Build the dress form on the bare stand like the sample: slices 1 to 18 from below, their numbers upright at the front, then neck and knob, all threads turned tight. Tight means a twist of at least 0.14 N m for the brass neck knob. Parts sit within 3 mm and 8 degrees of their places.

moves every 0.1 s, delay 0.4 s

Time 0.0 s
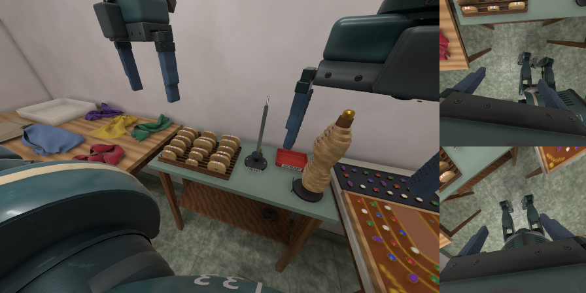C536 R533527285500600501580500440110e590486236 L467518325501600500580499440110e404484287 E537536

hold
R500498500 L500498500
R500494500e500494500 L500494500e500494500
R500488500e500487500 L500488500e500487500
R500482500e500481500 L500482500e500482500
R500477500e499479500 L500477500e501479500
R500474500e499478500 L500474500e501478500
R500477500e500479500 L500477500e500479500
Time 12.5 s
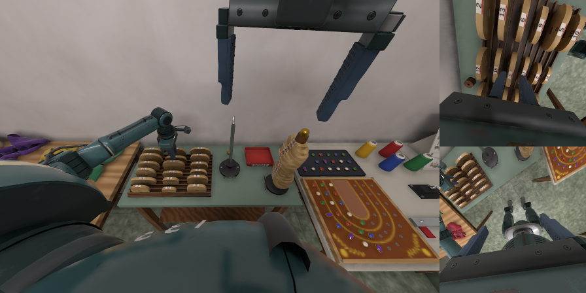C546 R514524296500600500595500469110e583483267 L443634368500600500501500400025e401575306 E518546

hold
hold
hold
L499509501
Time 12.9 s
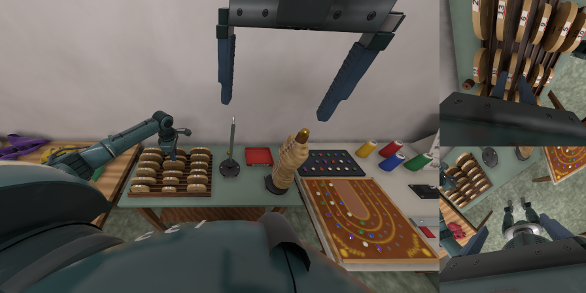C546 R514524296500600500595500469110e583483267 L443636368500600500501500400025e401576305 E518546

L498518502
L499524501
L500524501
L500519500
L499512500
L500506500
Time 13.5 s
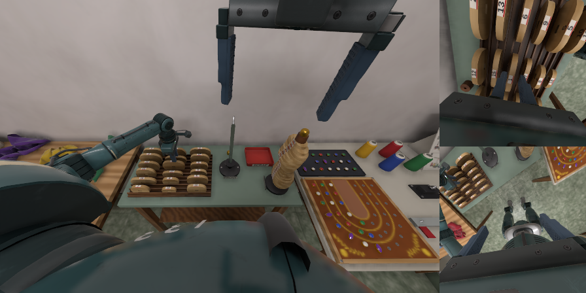C546 R514524296500600500595500469110e583483267 L442641368500600500501500400025e403578305 E518546

hold
hold
hold
L500500500500500500483
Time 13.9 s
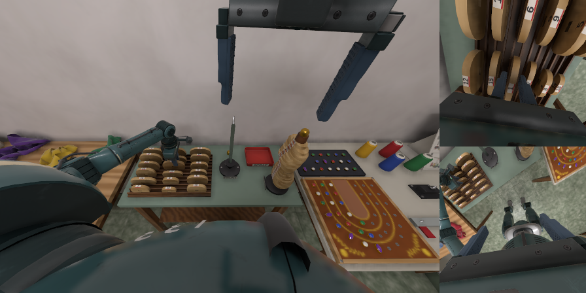C546 R514524296500600500595500469110e583483267 L442648369500600500501500400025e405580305 E518546

hold
hold
hold
hold
hold
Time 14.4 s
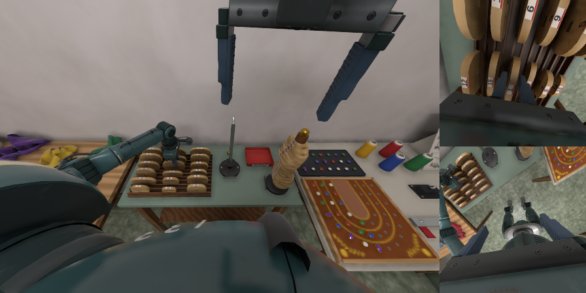C546 R514524296500600500595500469110e583483267 L442648369500600500501500400019e405580305 E518546

L500500500500500500495
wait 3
L500491500
L500476500501500500500
L500459502505500500500
L501446503511500500500
L508443502518500500500
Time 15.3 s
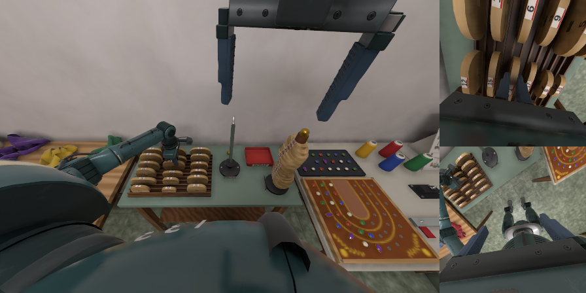C546 R514524296500600500595500469110e583483267 L442647368500600500501500400013e404580305 E518546

L520446501524500500500
L531450500528500499500
L538451499531500499500
L543450498533500500500
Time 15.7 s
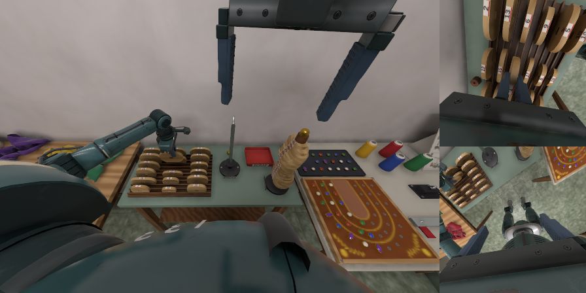C546 R514524296500600500595500469110e583483267 L443629369499599513501513401013e398575304 E518546

L544449497534500500500
L543448497534500499500
L543447496534501499500
L542449496532500500500
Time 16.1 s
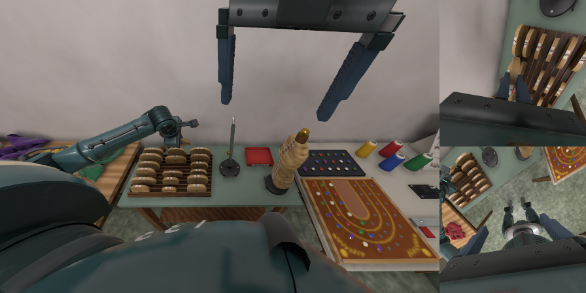C546 R514524296500600500595500469110e583483267 L459604369499581559501559419013e395572302 E518546

L541453495530500500500
L542463496525500500500
L546477499520500500500
L549489502515500500500e546509512
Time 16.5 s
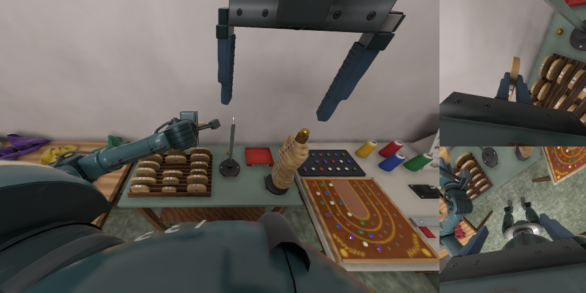C546 R514524296500600500595500469110e583483267 L478581367499542591501591458013e408580307 E518546

L547497503511500500500e543505510
L541501503509500500500
L536502503507501500500
L527503502505501501500
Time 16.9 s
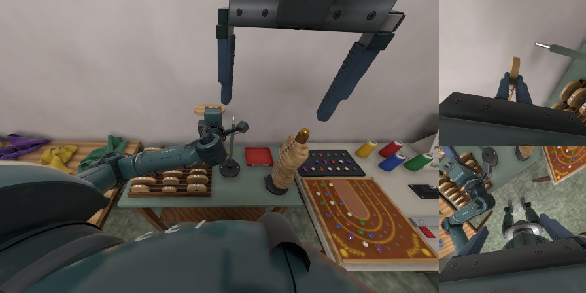C546 R514524296500600500595500469110e583483267 L496571366499514599500599486013e422584311 E518546

L515504501
L506504500501500500500
hold
hold
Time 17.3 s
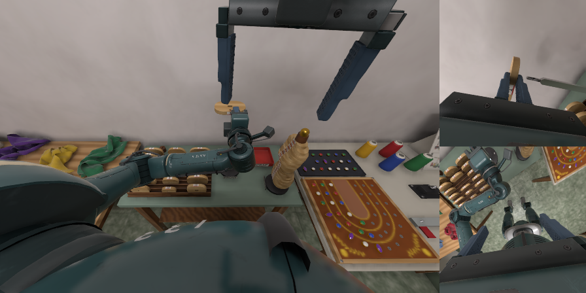C546 R514523296500600500595500469110e583483267 L514571368499501600500600499013e441587314 E518546

hold
hold
hold
L499504499
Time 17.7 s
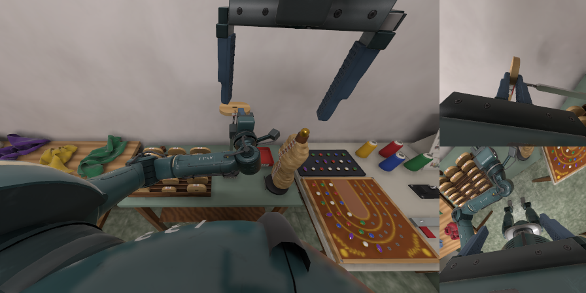C546 R514523296500600500595500469110e583483267 L516572368499500600500600500013e443587314 E518546

L499508499
L500509499
L500509498
L500508498
L500506500
L500506500
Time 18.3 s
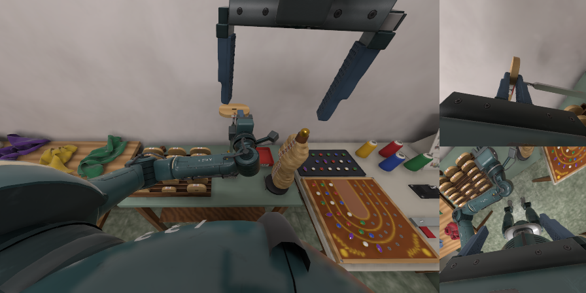C546 R514523296500600500595500469110e583483267 L515575368499500600500600500013e442588313 E518546

L500506500
L500504500
hold
hold
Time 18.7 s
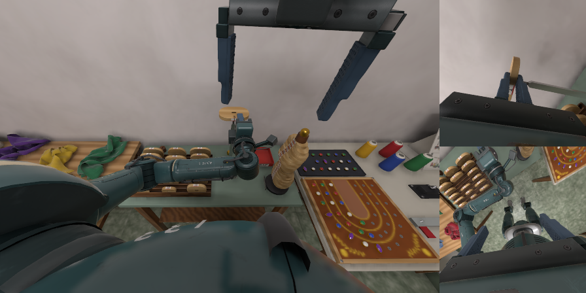C546 R514523296500600500595500469110e583483267 L515578367499500600500600500013e442589312 E518546

hold
L500512500
L500525500
L501535500e498507493
L501543500e499508492
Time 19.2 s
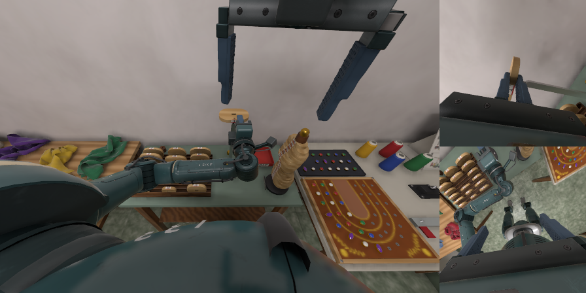C546 R514523296500600500595500469110e583483267 L515579367499500600500600500013e442589312 E518546

L500548500e501510489
L500551500
L501552500
L501553500
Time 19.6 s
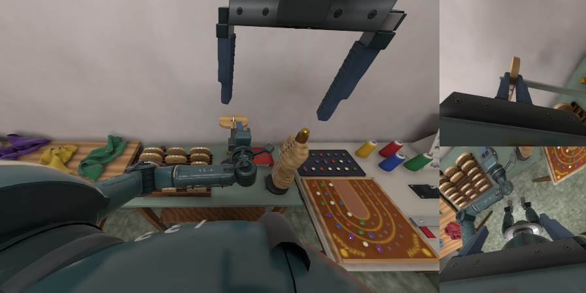C546 R514523296500600500595500469110e583483267 L516591367499500600500600500014e441593309 E518546

L501552500
L501550500499501500500
L501548500e517506490
L501544500e520505491
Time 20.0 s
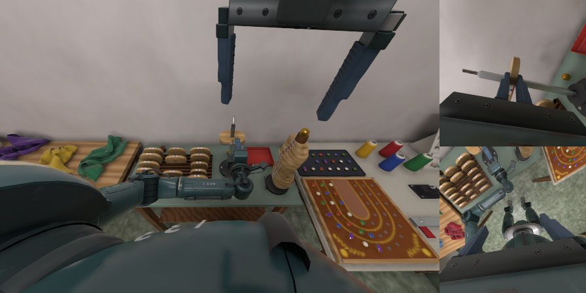C546 R514523296500600500595500469110e583483267 L515614367498500600500600500013e444598302 E518546

L501535500
L501525500
L501514500
L501508500
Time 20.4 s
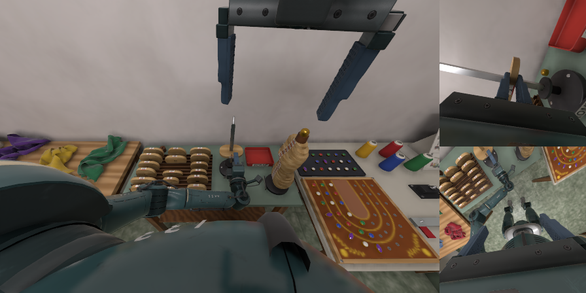C546 R514524296500600500595500469110e583483267 L515633367499500600500600500013e450601298 E518546

hold
hold
hold
hold
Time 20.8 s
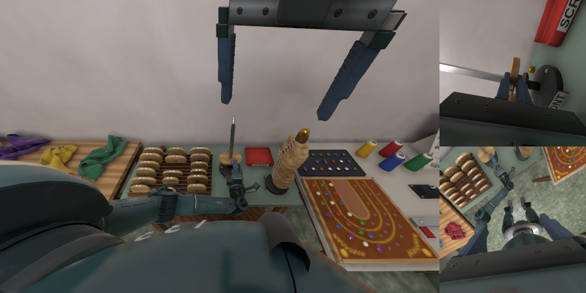C546 R514523296500600500595500469110e583483267 L515644367499500600500600500013e457602295 E518546

hold
L501500499500501500510
L501500499500501500508
hold
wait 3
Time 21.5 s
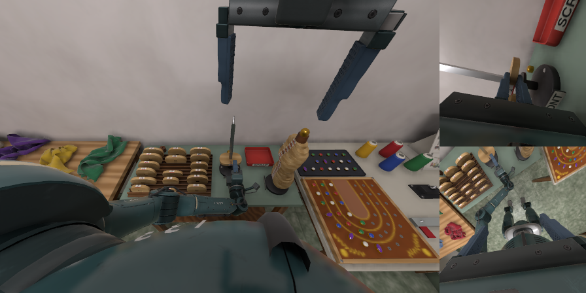C546 R514523296500600500595500469110e583483267 L515645367499500600500600500017e457602295 E518546

L499499493500499500500
L499498479500498500500
L496493475495498500500
L491483483487499500500
L487476493481499500500
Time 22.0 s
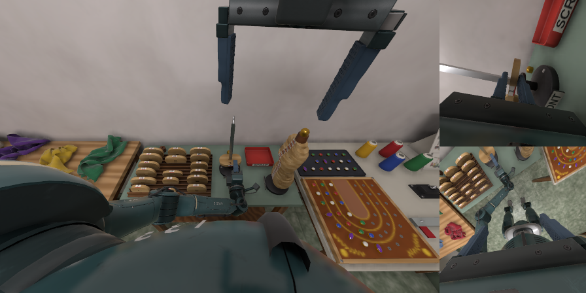C546 R514523296500600500595500469110e583483267 L515645367499500600500600500022e456602294 E518546

L483471499476500500500e461490514
L478469502472500500500e461486517
L466478508469500500500e459482517
L455492515466500500500
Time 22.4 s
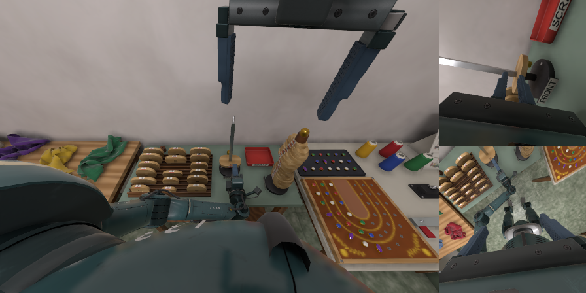C546 R514523296500600500595501469110e583483267 L514642359497510599500599490021e448604294 E518546

L451500521465500500500
L453503525465500500500
L461507532465500500500
L470508539466500500500
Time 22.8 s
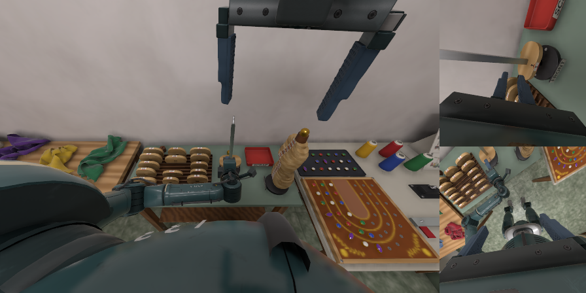C546 R514523296500600500595501469110e583483267 L503630360497550587500587450021e431598300 E518546

L480507538471500499500
L488506532476500499500
L491505528480500500500
L492510523484500500500
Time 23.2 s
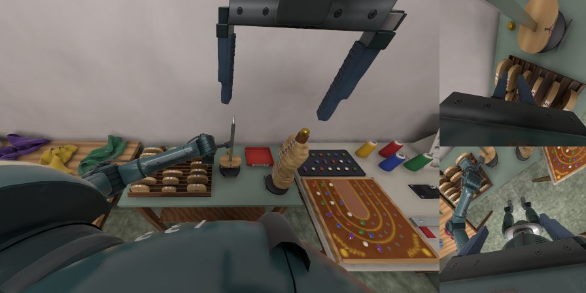C546 R514523296500600500595500469110e583483267 L483631371498587550501550413021e419587308 E518546

L493517518488500501500
L494518511492500501500
L497513504
L498508501
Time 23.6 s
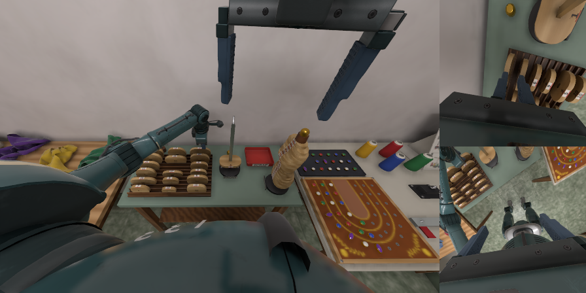C546 R514523296500600501595500469110e583483267 L476634387500599510501510401021e435576321 E518546

hold
hold
L500501500500500500500
hold
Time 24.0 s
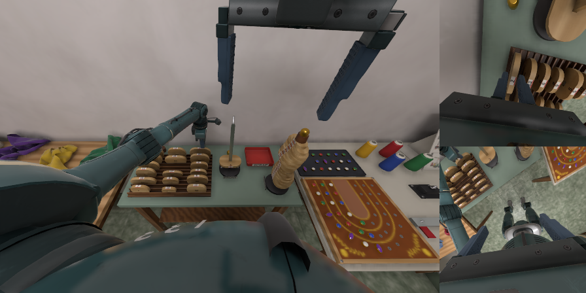C546 R514523296500600500595500469110e583483267 L475640391500600500501500400021e444573324 E518546

hold
L500501500
L501508498
L502515495
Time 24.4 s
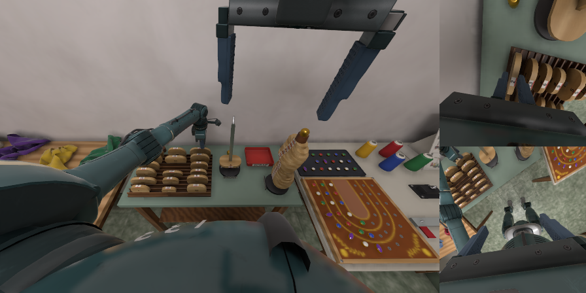C546 R514523296500600500595500469110e583483267 L474641391500600500501500400021e444573324 E518546

L502515496
L500512499
L499507500
hold
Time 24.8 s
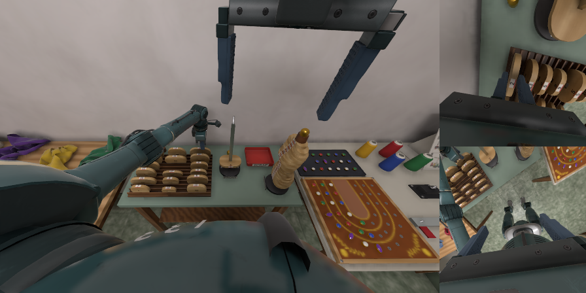C546 R514523296500600500595500469110e583483267 L475643390500600500501500400021e444574323 E518546

hold
L500500500500500500487
hold
hold
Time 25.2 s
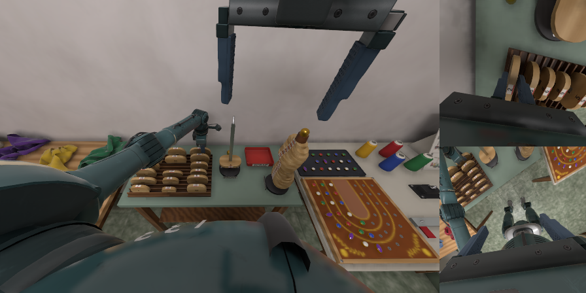C546 R514523296500600500595500469110e583483267 L475647390500600500501500400021e446575323 E518546

hold
hold
L501500500500500500495
hold
hold
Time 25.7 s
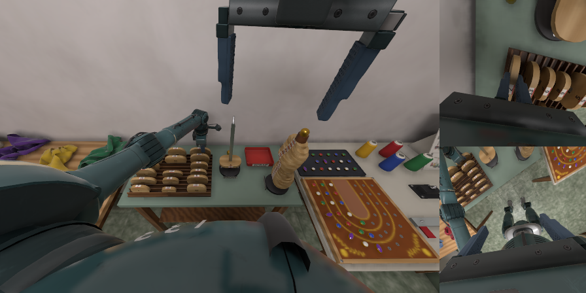C546 R514523296500600500595500469110e583483267 L475648390500600500501500400013e446575323 E518546

L500497500
L500484500501500500500
L500468501503500500500
L500454501508500500500
L500447501513500500500e468504494
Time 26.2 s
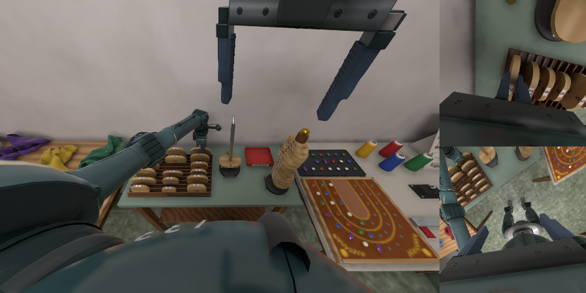C546 R514523296500600500595500469110e583483267 L475647390500600500501500400013e446575323 E518546

L501451498518500500500
L504459495523500500500
L507464490528500500500
L509465487532500500500
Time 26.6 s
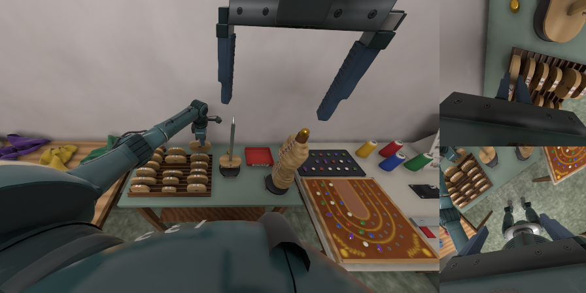C546 R514523296500600500595500469110e583483267 L475629390500599512501512401013e434576321 E518546

L510463484534500500500
L511460481534500500500
L512456478533500500500
L512451474532500500500
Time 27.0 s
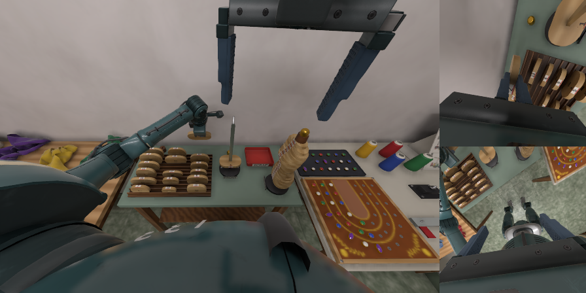C546 R514524296500600500595500469110e583483267 L477612387498586552501552414013e419580314 E518546

L514447471530500500500
L516446469527500500500
L525455475523500500500
L537470485519500500500
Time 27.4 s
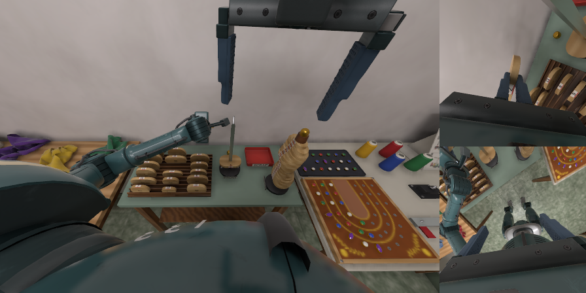C546 R514524296500600500595500469110e583483267 L481595378498555583501583445013e414582310 E518546

L545486494515500500500
L546496500511500500500
L542500503509500501500
L536502503507500501500
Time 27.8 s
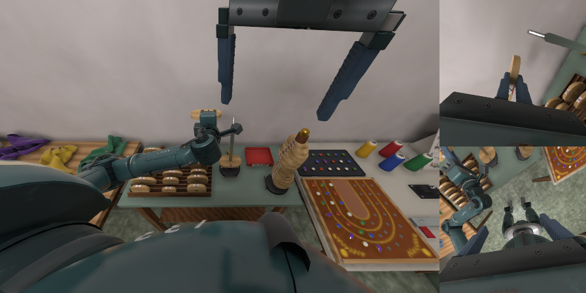C546 R514524296500600500595500469110e583483267 L493574366498517599501599483013e423586311 E518546

L527503502505500500500e523500503
L515504501
L505504500501501500500
hold
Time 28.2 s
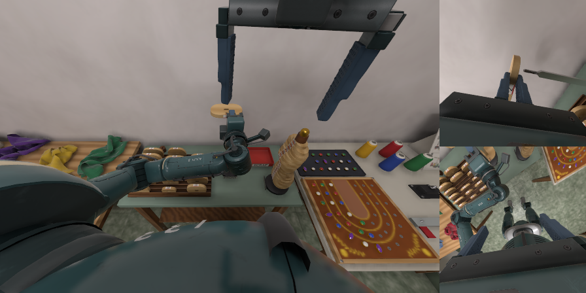C546 R514524296500600500595500469110e583483267 L510573367497504600500600496013e437589312 E518546

hold
hold
hold
hold
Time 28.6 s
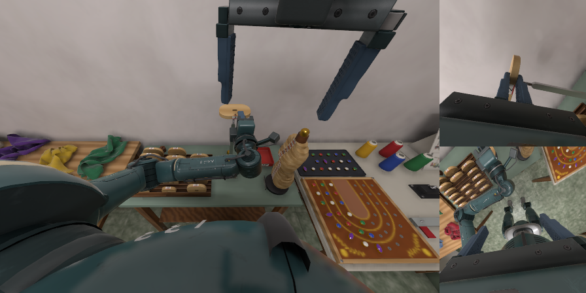C546 R514523296500600500595500469110e583483267 L516575367498500600500600500013e443589312 E518546

L499502500
L499505500
L499508500
L500511500
L500517500
L501524500
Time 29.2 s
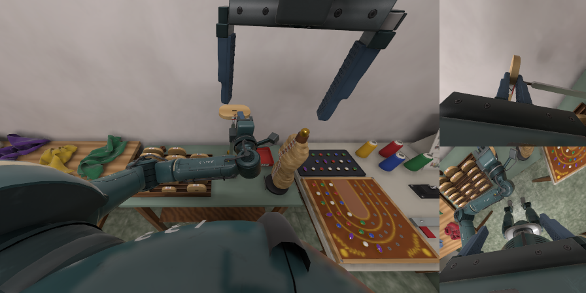C546 R514523296500600500595500469110e583483267 L515575367498500600500600500013e443589312 E518546

L501534500
L500543500
L500549499e501509489
L501551499e503509490
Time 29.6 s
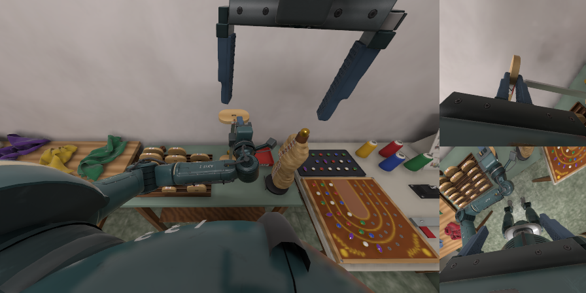C546 R514523296500600500595500469110e583483267 L515582367498500600500600500013e442591311 E518546

L501551500e506510489
L501551500e509510488
L501550500
L501551499
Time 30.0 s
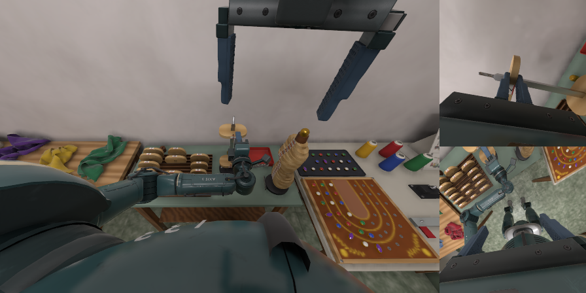C546 R514523296500600500595500469110e583483267 L515604367497499600500600501014e443596305 E518546

L501548500
L501542500
L501531499
L501520499
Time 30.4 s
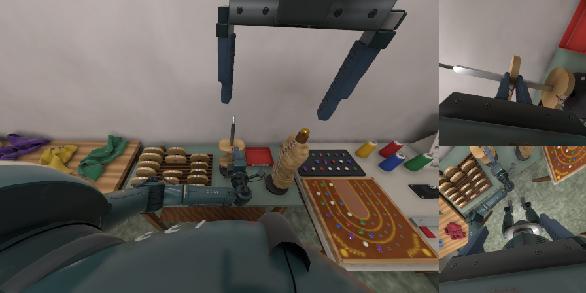C546 R514523296500600500595500469110e583483267 L515626367497499600500600501014e448600299 E518546

L501510500
hold
hold
hold
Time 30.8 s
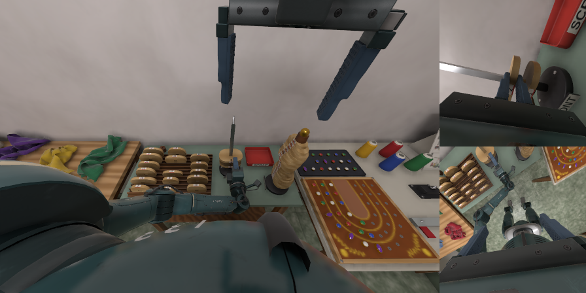C546 R514523296500600500595500469110e583483267 L515640367497499600500600501013e454602295 E518546

hold
L501499500500501500510
L501499500500501500508
hold
L500499500
hold
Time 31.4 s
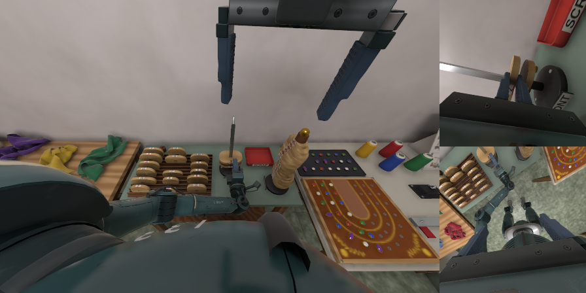C546 R514523296500600500595500469110e583483267 L515642367497500600500600500013e455602295 E518546

hold
L499499492
L499499478499499500500
L496494475494499500500e482503497
L490485483486500500500
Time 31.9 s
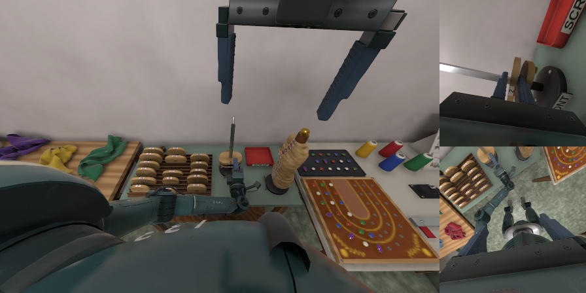C546 R514523296500600500595500469110e583483267 L515642367498500600500600500022e455602295 E518546

L484478493478500500500
L479474498471499500500
L471477499468500500500e460487513
L461488500467501499500
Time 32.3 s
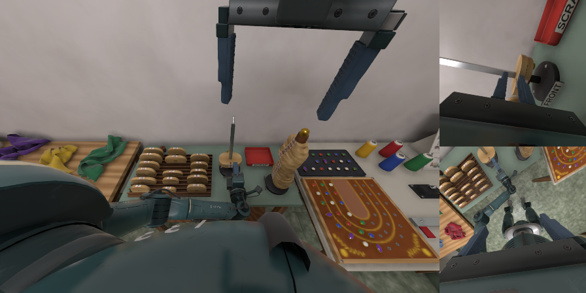C546 R514523296500600500595501469110e583483267 L514640359497507600500600493021e451604293 E518546

L452497502466500500500
L446502503467500500500
L443503505471500500500
L440504509475500500500
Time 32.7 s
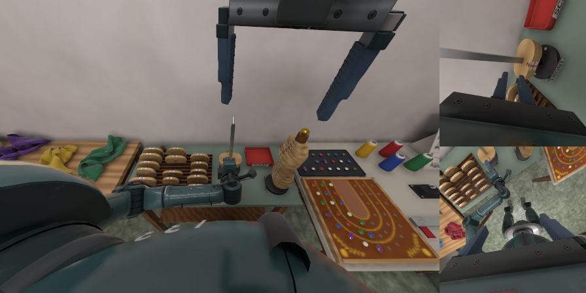C546 R514523296500600500595501469110e583483267 L501630358498555584501584445021e428598299 E518546

L437505514479500500500
L437505516483500499500
L439504516485500499500
L439504517486500500500
